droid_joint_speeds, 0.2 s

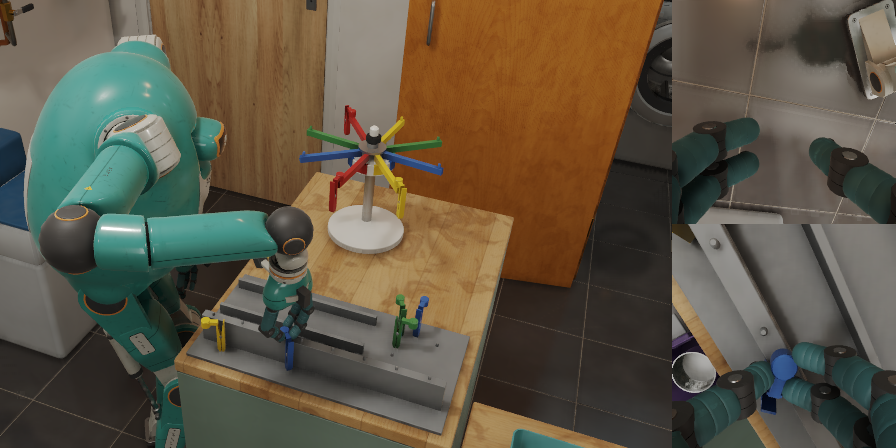R joints 123 133 -116 116 -76 86 150, 258 -514 984, 1 14 -99, 82 56 9, 6, tips 0 -14 145, 12 13 147, -12 6 147. L joints 17 39 -89 58 -148 18 -47, 66 331 372, -7 -6 -100, -36 -93 9, 30, tips 0 24 146, 12 -23 147, -12 -23 147. Torso joints 469. Base. Camera 132 -1375 1829, 19 79 -58, 98 -20 5

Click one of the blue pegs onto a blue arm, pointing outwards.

[0.00, 0.00, 0.00, 0.01, 0.00, 0.00, 0.01, 1.00, 0.000, 0.099, -0.074, 0.000, -0.083, -0.052, 0.000, -0.075, -0.047, 0.00, 0.00, -0.01, -0.01, 0.01, -0.01, 0.00, 0.76, 0.000, 0.000, 0.000, 0.000, 0.000, 0.000, 0.000, 0.000, 0.000, 0.000, 0.000, 0.000, 0.00]
